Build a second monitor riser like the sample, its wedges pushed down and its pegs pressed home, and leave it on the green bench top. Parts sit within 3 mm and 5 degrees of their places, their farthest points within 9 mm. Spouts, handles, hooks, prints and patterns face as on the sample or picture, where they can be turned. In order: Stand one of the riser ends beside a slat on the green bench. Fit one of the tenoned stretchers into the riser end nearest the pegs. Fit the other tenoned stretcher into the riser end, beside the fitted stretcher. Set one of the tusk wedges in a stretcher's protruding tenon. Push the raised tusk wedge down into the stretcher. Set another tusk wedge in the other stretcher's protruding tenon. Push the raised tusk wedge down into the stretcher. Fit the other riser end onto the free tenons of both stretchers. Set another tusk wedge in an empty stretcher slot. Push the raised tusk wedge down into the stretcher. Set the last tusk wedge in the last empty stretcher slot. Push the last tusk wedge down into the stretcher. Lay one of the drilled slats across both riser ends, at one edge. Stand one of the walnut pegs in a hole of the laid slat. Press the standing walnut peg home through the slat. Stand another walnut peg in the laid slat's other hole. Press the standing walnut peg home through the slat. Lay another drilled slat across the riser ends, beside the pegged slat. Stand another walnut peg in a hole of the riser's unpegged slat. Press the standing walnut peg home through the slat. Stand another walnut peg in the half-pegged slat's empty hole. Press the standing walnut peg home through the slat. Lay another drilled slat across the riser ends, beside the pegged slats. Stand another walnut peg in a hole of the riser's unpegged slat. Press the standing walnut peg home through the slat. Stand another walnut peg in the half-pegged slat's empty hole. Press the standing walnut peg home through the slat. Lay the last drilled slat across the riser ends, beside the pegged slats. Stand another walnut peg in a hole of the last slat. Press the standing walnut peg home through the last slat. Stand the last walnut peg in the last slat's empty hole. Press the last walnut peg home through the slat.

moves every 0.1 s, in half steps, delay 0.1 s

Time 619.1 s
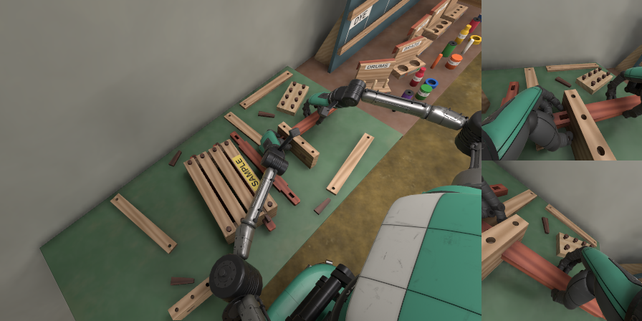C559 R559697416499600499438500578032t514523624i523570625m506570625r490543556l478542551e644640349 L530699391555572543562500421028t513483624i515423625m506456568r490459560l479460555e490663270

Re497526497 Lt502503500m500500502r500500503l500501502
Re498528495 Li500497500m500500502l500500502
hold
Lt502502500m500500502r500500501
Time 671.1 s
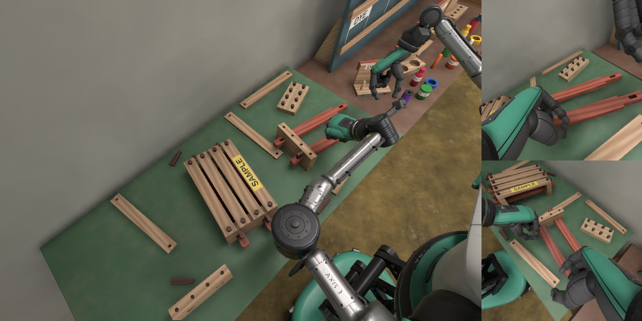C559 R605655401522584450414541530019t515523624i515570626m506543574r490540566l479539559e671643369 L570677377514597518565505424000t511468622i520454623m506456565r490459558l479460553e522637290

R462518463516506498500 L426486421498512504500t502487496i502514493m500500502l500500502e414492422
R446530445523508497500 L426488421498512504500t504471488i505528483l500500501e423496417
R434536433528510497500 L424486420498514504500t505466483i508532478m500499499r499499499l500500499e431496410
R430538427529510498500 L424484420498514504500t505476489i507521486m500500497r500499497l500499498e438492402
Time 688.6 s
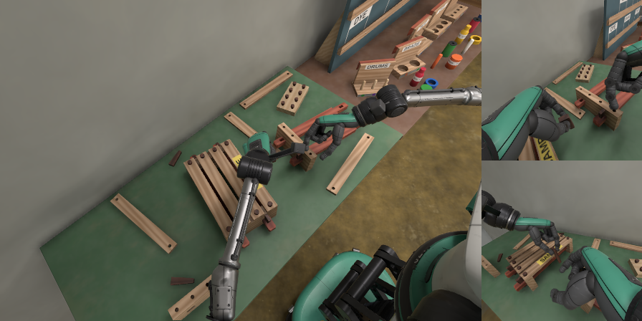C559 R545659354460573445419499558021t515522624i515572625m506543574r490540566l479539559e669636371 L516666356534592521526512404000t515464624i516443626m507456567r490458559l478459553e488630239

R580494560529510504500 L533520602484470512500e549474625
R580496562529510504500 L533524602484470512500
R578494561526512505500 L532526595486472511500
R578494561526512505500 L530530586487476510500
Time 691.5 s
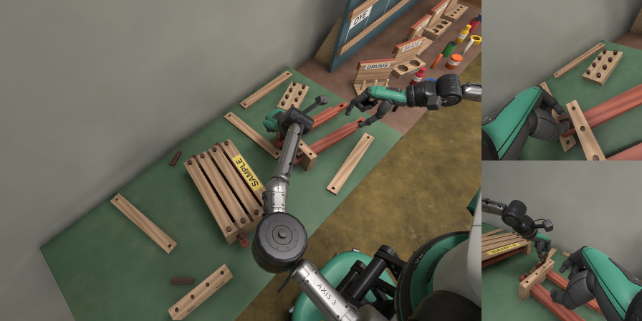C559 R578656381447584484430468564021t515522624i515572625m506543574r490540566l479539559e701626345 L528685391517598511557499418000t515463624i517445625m507455563r490457556l478458551e512629283

L500500500t500501500i500499500
Lt500501500i500499500
L500498500t500502500i500498500
L502486501t500502500i500498500
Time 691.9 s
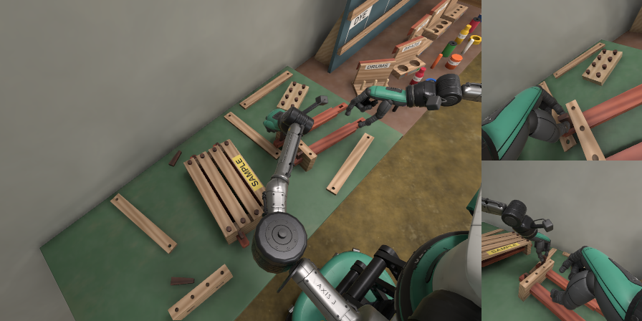C559 R578657381447584484430468564021t515522624i515572625m506543574r490540566l479539559e701626345 L528685391517598510557499418001t515465624i516443626m507455563r490457556l478458551e512629283

L504472502t500503500i500497500
L503466503
L503468503t501497500i500503500m500502511r500503510l501502509
L502480501t501495500i500505500
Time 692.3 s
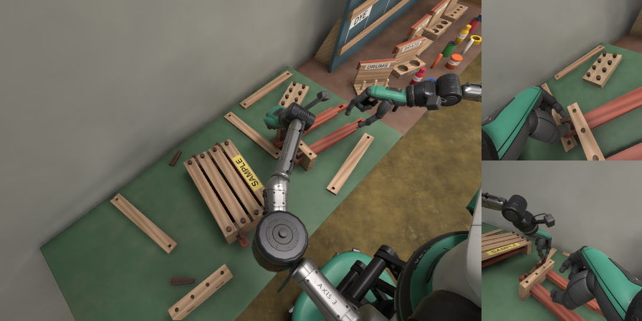C559 R578656381447584484430468564021t515522624i515572625m506543574r490540566l479539559e701626345 L529680392517598510557499418005t515468624i516440626m507455563r490457556l478458551e512627283

L500490500i500506500
Lt500496500i500506499
Lt500496500i501505499
hold
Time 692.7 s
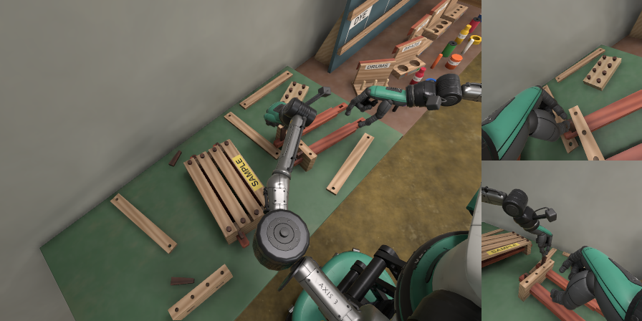C559 R578656381447584484430468564021t515522624i515572625m506543574r490540566l479539559e701626345 L529677392517598510557499418000t515463624i516446626m507457574r490460566l479461560e513626283

Lt500496500i500502500
Lt500498500i500501500
Lt500493498i501507498m500500499r500500499l500500499
Lt501491497i502509497m500500497r500500497l500500497
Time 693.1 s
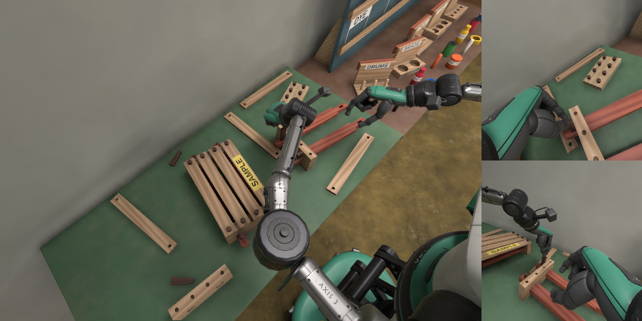C559 R578656381447584484430468564021t515522624i515572625m506543574r490540566l479539559e701626345 L529677392517598510557499418000t515460625i517448626m507457574r490460566l479461560e513626283

Lt500495498i500505498
Li500504499m500500497r500500497l500500497
L500500500m500500497r500499498l500500498
L500502500r500499498l500499498
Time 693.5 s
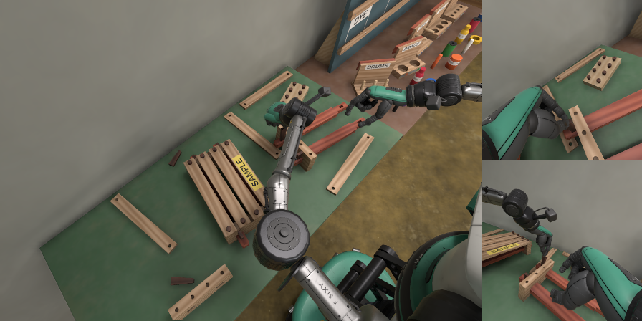C559 R578657381447584484430468564021t515522624i515572625m506543574r490540566l479539559e701626345 L529677392517598510557499418000t515460624i517448626m507457570r490460563l479460557e513626283

L500504500i501505498
L500504500
Lt501496499i501504499
hold
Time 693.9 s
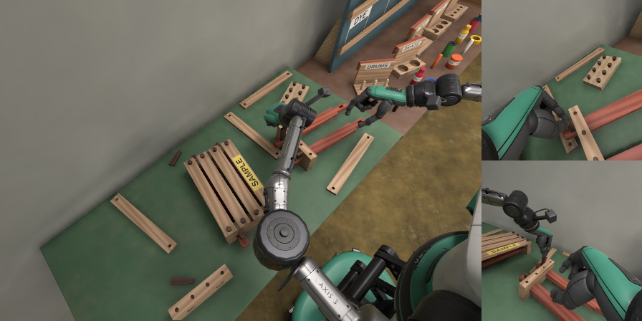C559 R578657381447584484430468564021t515522624i515572625m506543574r490540566l479539559e701626345 L529678392517598510557499418000t515460624i517449625m507457569r490459561l478460555e513627283

L501500498
hold
hold
L500504500
L497508501
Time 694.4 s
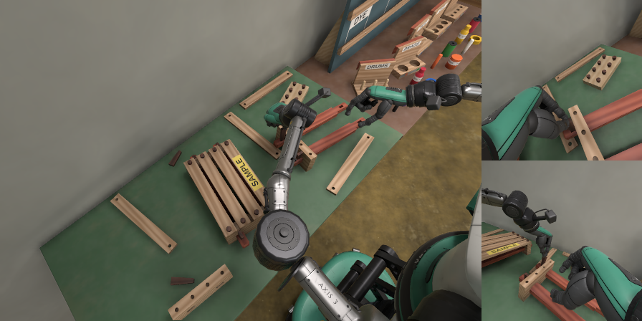C559 R578656381447584484430468564021t515522624i515572625m506543574r490540566l479539559e701626345 L529678392517598510557499418000t515460624i517449626m507457569r490459561l478459555e513627283

L497510501t501489496i502510496
L498514499t503474488i505525487
L498516499t505462478i508537476m500499498r500499498l500500498
L498516499t506461477i508538474m500500497r500500497
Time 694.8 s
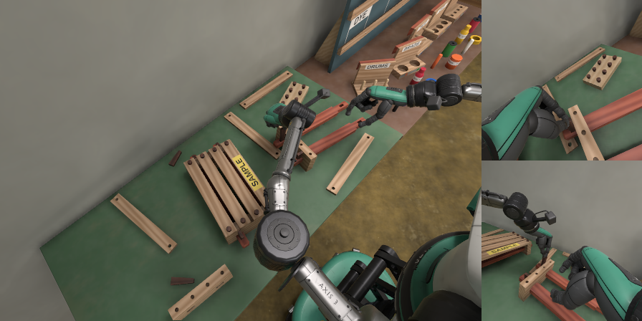C559 R578656381447584485430468564021t515522624i515572625m506543574r490540566l479539559e701626345 L529679392517598511557499418000t515459624i518450625m507457569r490459561l478459555e513628283

L498520499m500500497r500500497l500499498e500500500
L498520499m500500497r499499497l500499498
L499524497t508464479
L501526498m500499498l500500498
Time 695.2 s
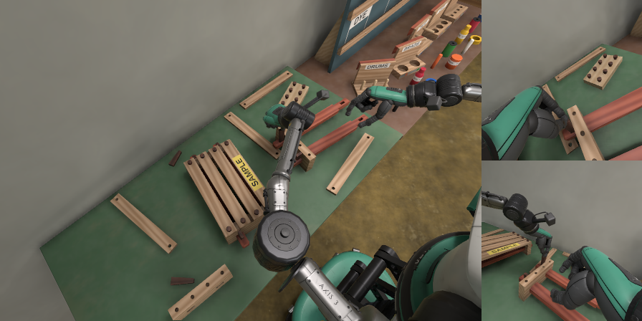C559 R578656381447584485430468564021t515522624i515572625m506543574r490540566l479539559e701626345 L528680392517598511557500418000t512456623i517450625m507456566r490459558l478459553e512627283

L501530498r500499499
L501534498m500499499
L501536498
L501538498
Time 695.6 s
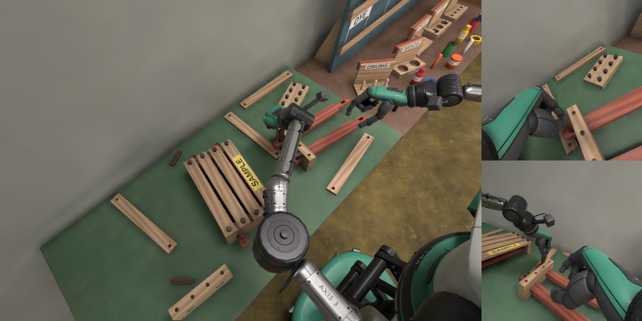C559 R579656381447584485430468564021t515522624i515572625m506543574r490540566l479539559e701626345 L528681392517598512557500418000t512456623i517450625m507455563r490457556l478459551e512628283

L500538500
hold
hold
hold
